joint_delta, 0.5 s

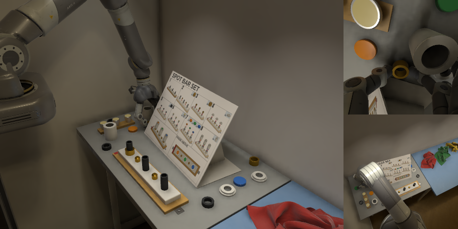R joints -21 55 4 99 -32 33 18, 572 184 31, 4 -13 -99, 95 30 0, 29, tips 0 -28 176, 30 104 172, 0 25 178, -30 102 174. Torso joints 869. Camera 76 -922 664, 43 78 -45, 87 -49 -2

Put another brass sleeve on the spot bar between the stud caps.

R510374510649496415499485t500512496i500495502m500482493r500493502
